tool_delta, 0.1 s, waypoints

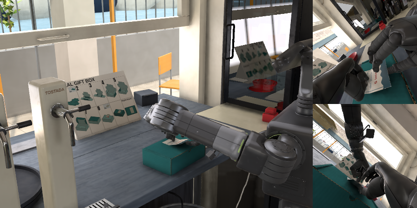R 115 617 1420, -58 55 61, -44 -84 34, 20, tips 15 29 125, 21 63 126, 4 64 125, -13 64 121, -27 66 110. L 59 642 1470, 11 96 26, -37 28 -89, 0, tips 21 -44 80, 17 -48 124, 6 -43 75, -10 -40 66, -22 -38 60. Base. Camera 729, -1 31 95, 100 2 0

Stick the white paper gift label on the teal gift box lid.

R500498498499500500500t500501500i500499499m500500500r500500500l500500500 L500501505499500500500t500499500i499496502m500501500r500500500l500500500 B500500500
